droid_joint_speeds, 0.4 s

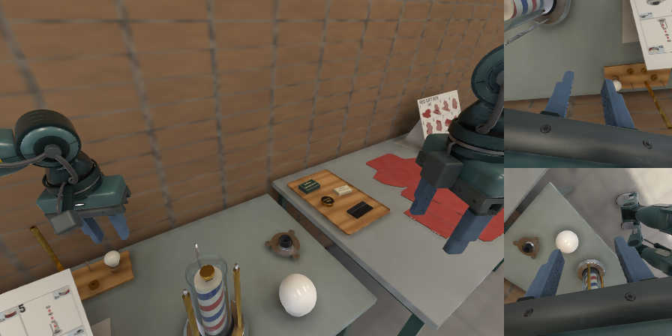R joints -1 140 5 124 -45 66 123, 329 -310 430, -1 0 -100, -100 9 1, 64. L joints 98 51 -92 109 -89 87 59, 463 206 344, 13 -3 -99, -2 100 -3, 36. Torso joints 453. Base. Head -8 32. Camera 118 -12 683, 84 -12 -53, -14 -99 0

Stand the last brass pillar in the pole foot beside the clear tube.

[0.00, 0.00, 0.00, 0.00, 0.00, -0.01, 0.00, 0.42, -0.02, 0.06, -0.04, -0.74, -0.10, 0.14, 0.32, 0.67, 0.002, 0.000, 0.000, 0.000, 0.00, 0.00]
